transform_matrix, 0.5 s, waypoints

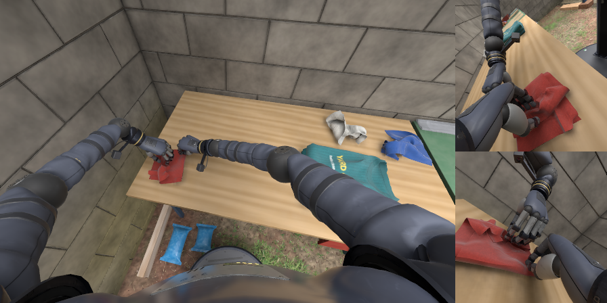R 604 169 819, 23 44 -87, 39 77 50, 0, tips 11 45 123, 17 50 125, 7 45 63, -10 43 56, -22 42 51. L 557 247 832, 0 0 -100, 16 99 0, 22, tips 15 -29 124, 21 -65 126, 4 -67 125, -14 -69 124, -29 -69 110. Base. Head -5 55. Camera 122 -6 1497, 57 -5 -82, -9 -100 0
right matrix: -0.891 0.393 0.227 0.604 0.454 0.773 0.443 0.169 -0.002 0.498 -0.867 0.819; gripper: 0.000; thumb: 0.011 0.045 0.123; index: 0.017 0.050 0.125; middle: 0.007 0.045 0.063; ring: -0.010 0.043 0.056; little: -0.022 0.042 0.051
left matrix: -0.987 0.158 0.000 0.557 0.158 0.987 -0.003 0.247 0.000 -0.002 -1.000 0.832; gripper: 0.022; thumb: 0.015 -0.029 0.124; index: 0.021 -0.065 0.126; middle: 0.004 -0.067 0.125; ring: -0.014 -0.069 0.124; little: -0.029 -0.069 0.110
base: 0.000 0.000 0.000
head: -0.088 0.960

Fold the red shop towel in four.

right matrix: -0.891 0.393 0.227 0.604 0.453 0.774 0.443 0.169 -0.002 0.497 -0.868 0.818; thumb: 0.019 0.073 0.108; index: 0.023 0.018 0.106; ring: -0.011 0.043 0.055
left matrix: -0.987 0.159 0.000 0.559 0.159 0.987 -0.003 0.254 -0.001 -0.003 -1.000 0.832; gripper: 0.044; thumb: 0.015 -0.017 0.124; index: 0.021 -0.077 0.125; middle: 0.004 -0.077 0.125; ring: -0.012 -0.077 0.122; little: -0.028 -0.078 0.109
head: -0.085 0.960
